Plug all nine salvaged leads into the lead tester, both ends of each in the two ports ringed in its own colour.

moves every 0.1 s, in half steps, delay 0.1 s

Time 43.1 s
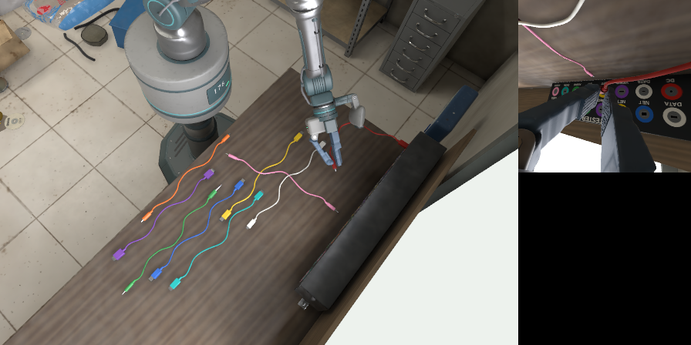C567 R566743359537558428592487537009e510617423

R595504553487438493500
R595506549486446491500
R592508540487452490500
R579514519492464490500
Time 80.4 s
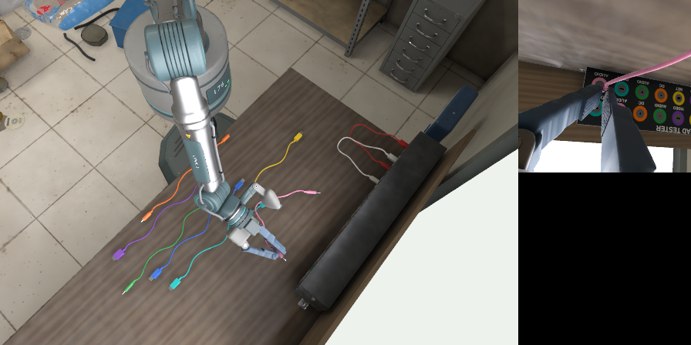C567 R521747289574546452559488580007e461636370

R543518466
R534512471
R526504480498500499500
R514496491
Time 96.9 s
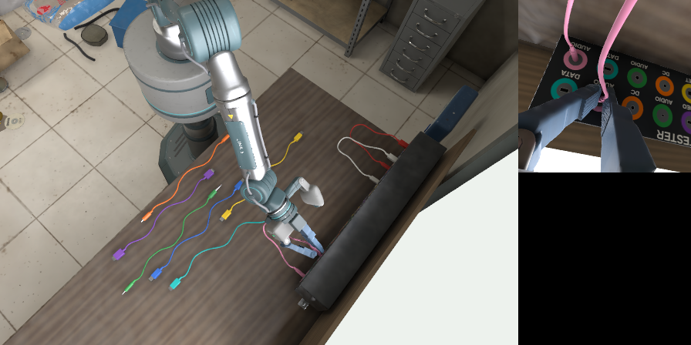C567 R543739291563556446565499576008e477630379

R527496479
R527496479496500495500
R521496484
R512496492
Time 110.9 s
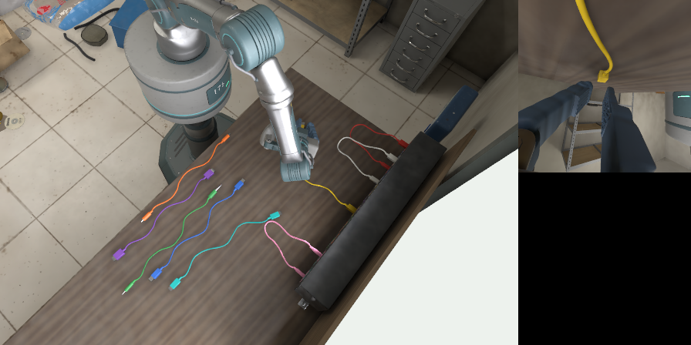C567 R537757400517550585405486527021e497643384

R499516503
hold
R498502501498500501479
hold
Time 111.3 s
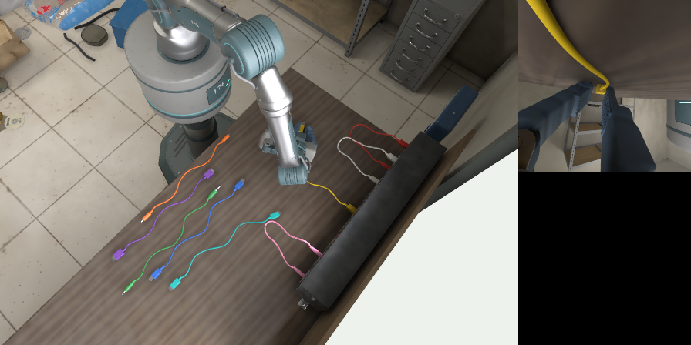C567 R537760400517550585405487527021e497645383

hold
hold
hold
hold
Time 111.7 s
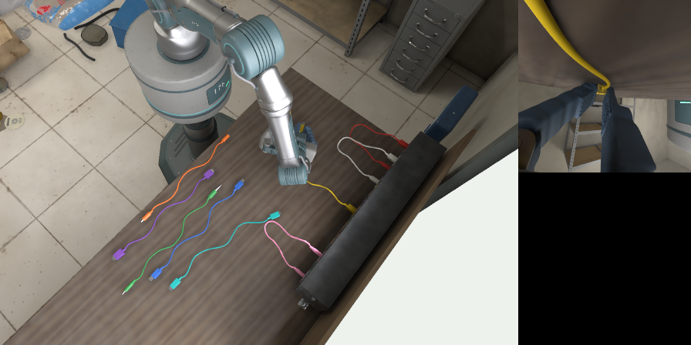C567 R537760400517550585405486527013e497645383

hold
hold
R498480501
R501456497498504501500
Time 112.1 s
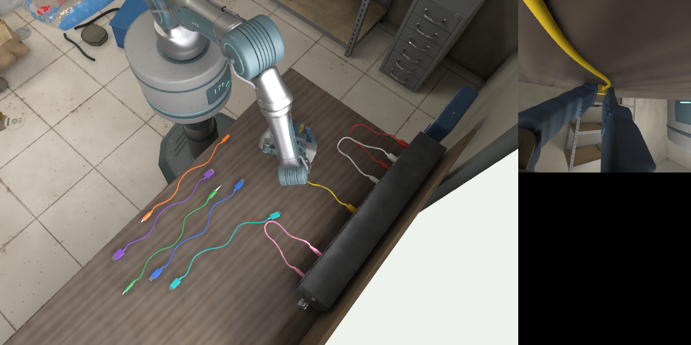C567 R537759400517550585405486528013e497644383

R513434486500512500500
R524426473500522500500
R535420455500532500500
R544416443500540500500
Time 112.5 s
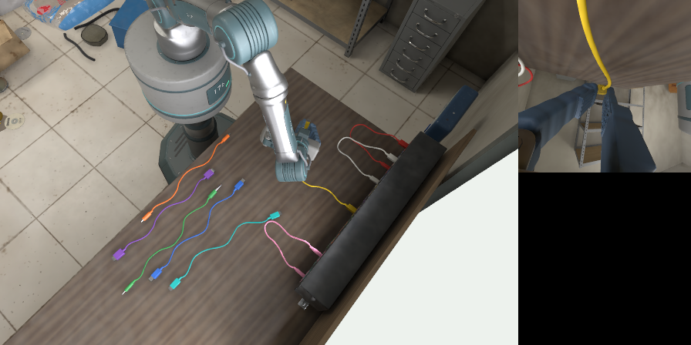C567 R542744394530551581410486542013e491633386

R549414439502544499500
R549414438501546499500
R551418435501552499500
R553424430500560500500
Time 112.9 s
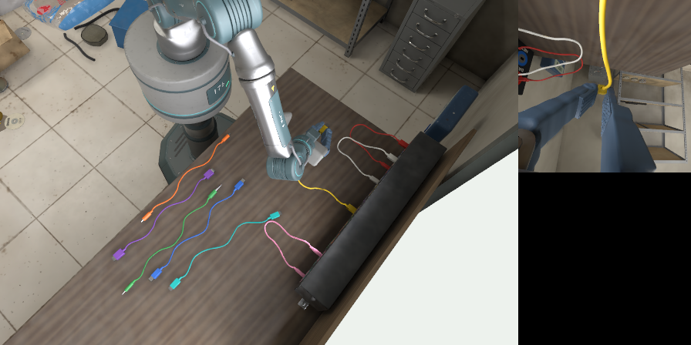C567 R553726379556550566430485570013e483621389

R552438429500570500500
R551454431499578497500
R543480440499580498500
R534504448500580500500
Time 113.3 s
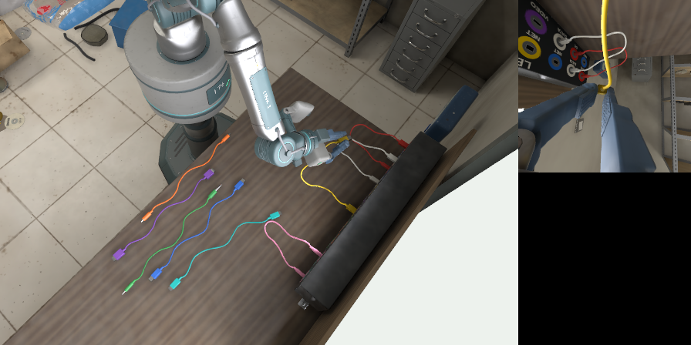C567 R563717364582550528477485596013e478610397

R524524458500576500500
R515534467500572500500
R513540469500570500500
R514542469501568502500
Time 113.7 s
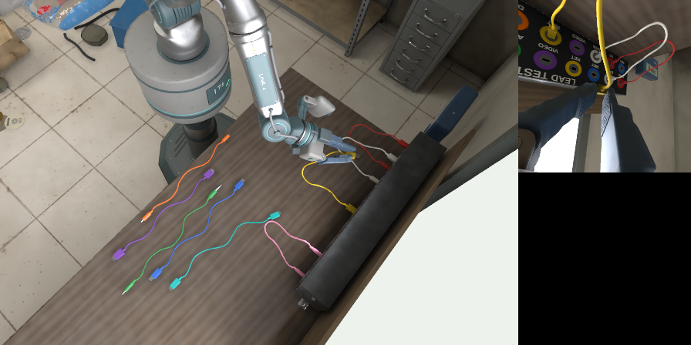C567 R568723355585549482530484594013e484608404

R516542470499558503500
R523542468498544501500
R532538464499528501500
R538534464499514502500
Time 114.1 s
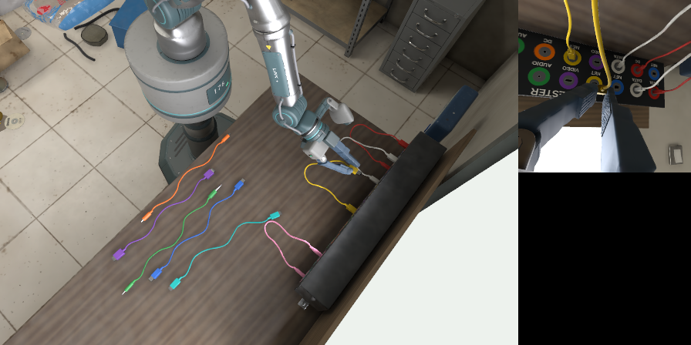C567 R572731349575550456558484580013e492612406

R537524468
R530512477500500500500
R521502486
hold
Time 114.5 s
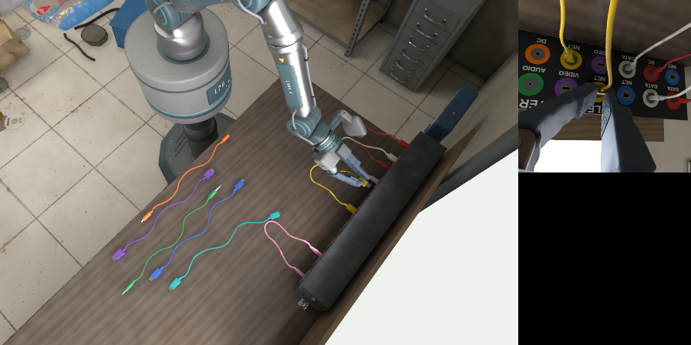C567 R580736341573550453561484578013e499620404

hold
hold
hold
R503498500497502500500
R505498496494504501500
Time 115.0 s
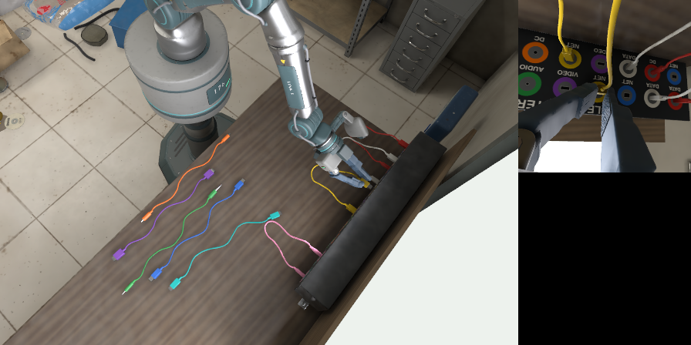C567 R580736341573550453561484578013e499620404

R506498495
R506496495
R508496493
R509496495
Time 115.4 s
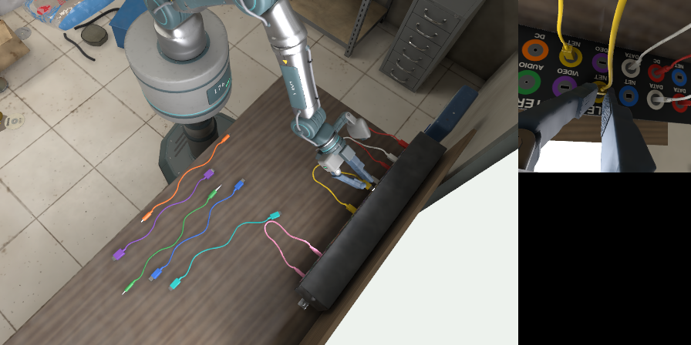C567 R582736340572550451562486577013e500621404

R508496496
hold
hold
R506496495496498495500
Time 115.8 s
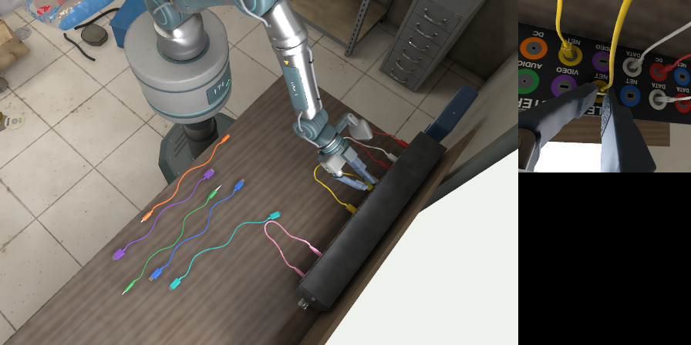C567 R583736339571550451562486577013e500621404

R512496491493498492500
R517494488493500492500
R521494483493500492500
R523494480
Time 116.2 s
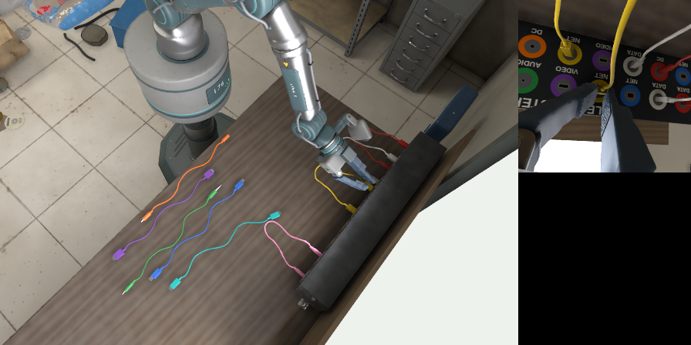C567 R583736339573547450562487577013e502623403

R522498481
R522496484498500496500
hold
R514498491
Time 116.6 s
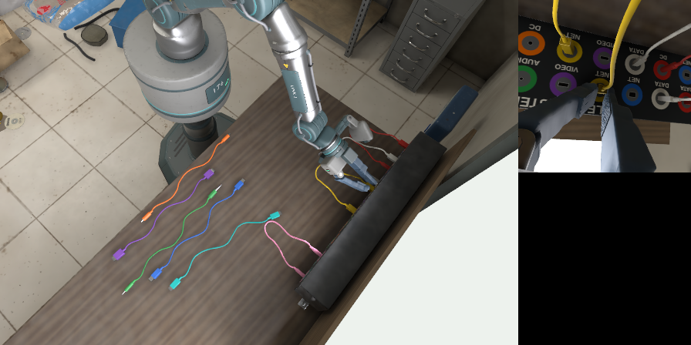C567 R584735338573546450562487578013e502624402

R507498498
R502498501
R496498505
hold
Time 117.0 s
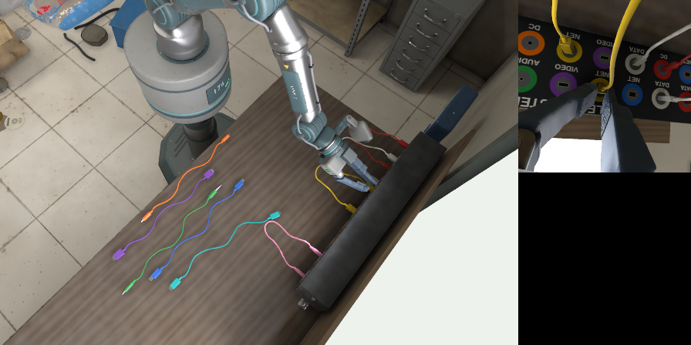C567 R584735338574544449561487578013e502624402

hold
R498498506500500500510
R498498506500500500508
hold
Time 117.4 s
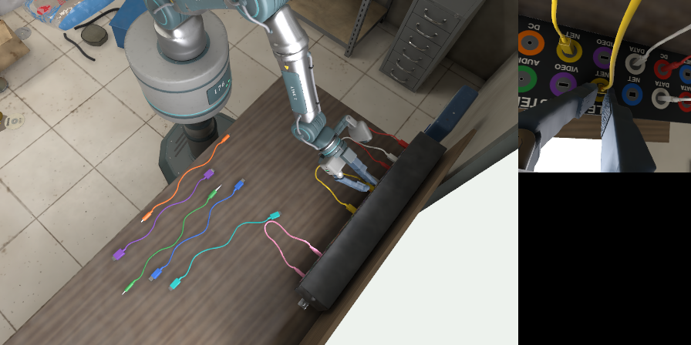C567 R584736338574544449561487578017e502624403

hold
R496494502
R485488514
R471478529
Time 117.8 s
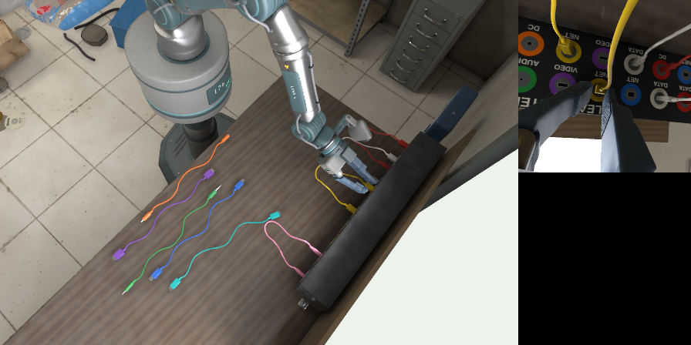C567 R583735339574544449561487578021e501622403

R459464542
R451456546
R437450541500496500500
R423454530502492501500
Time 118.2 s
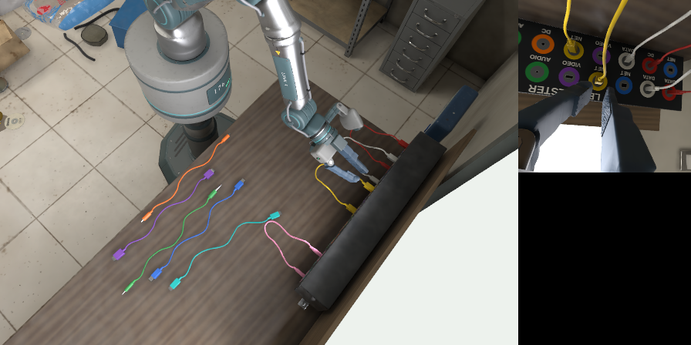C567 R574728347574544449561487578021e494612408

R408472503503486502500
R400492472505478507500
R398510451506470508500
R400516443506466508500
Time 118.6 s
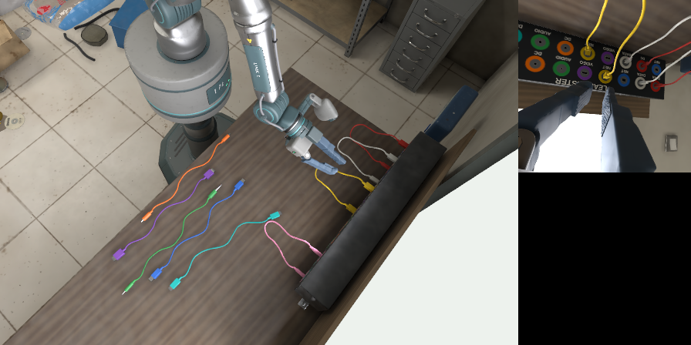C567 R554723346579547460551486585021e478607402

R408520446504462507500
R416518455504458507500
R422516462503454508500
R425514463502448508500
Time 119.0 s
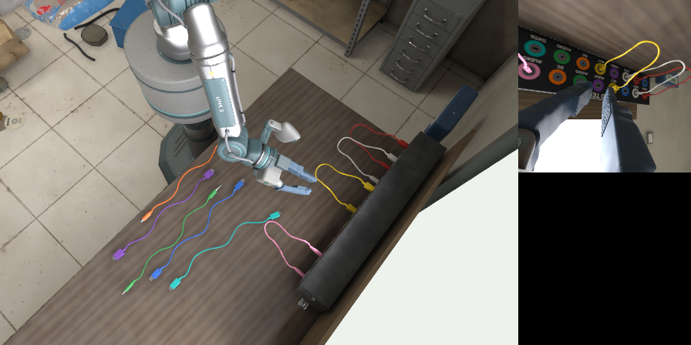C567 R535728334584552486525485596021e463613387

R426514464502444508500
R424518465499444509500
R429524470498450509500
R443530477499458506500
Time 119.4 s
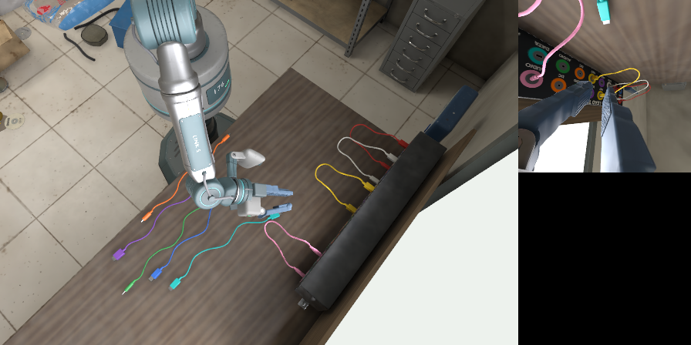C567 R519732326580556520487485598021e455626375

R468534489500476504500
R490532500500492502500
R500516506
R502502504
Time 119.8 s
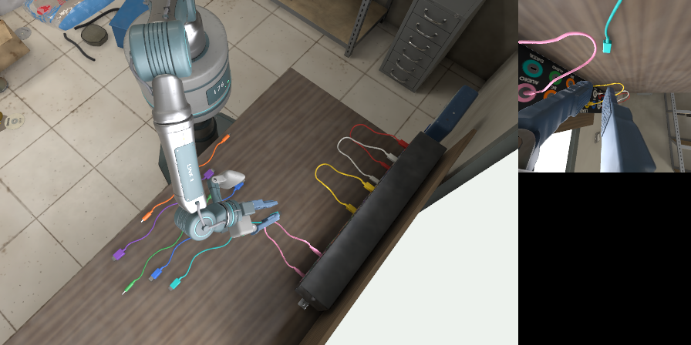C567 R513739323575558532472484595021e454634370

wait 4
R500496504
hold
hold
hold
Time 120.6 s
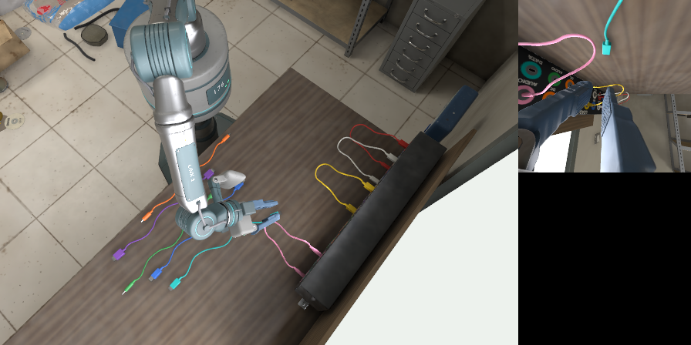C567 R513739323575558532472484595021e454634370

R502516506500496496500
R505536510503490492500
R507558511503488490500
R509566511503486490500
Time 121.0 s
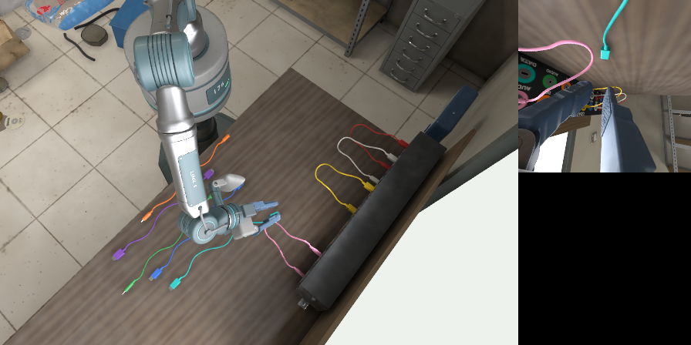C567 R514746324575555537466484593021e455642366

R507562511503488490500
R503554508
R501540506500498498500
R499528504
